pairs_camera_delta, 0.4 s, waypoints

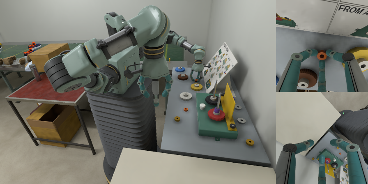R 62 16 578, 9 84 54, 6 -55 84, 52, tips 0 -34 146, 30 17 146, -29 17 146. L 492 -105 1403, 10 84 54, 41 46 -79, 27, tips 0 21 146, 19 -11 147, -19 -11 147. Base. Camera 736, -10 -84 -54

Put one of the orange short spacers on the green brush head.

R: position x=+0 y=+0 z=+0 rotation rx=+0.1 ry=+0.0 rz=+0.0 grip=-1 thumb thumb_x=+0 thumb_y=+1 thumb_z=+0 index index_x=+0 index_y=+0 index_z=+0 middle middle_x=+0 middle_y=+0 middle_z=+0 | L: position x=+0 y=+2 z=+1 grip=-21 thumb thumb_x=+0 thumb_y=-9 thumb_z=-3 index index_x=-13 index_y=+8 index_z=-5 middle middle_x=+13 middle_y=+7 middle_z=-5 | base forward=+0 left=+0 turn_left=+0.0
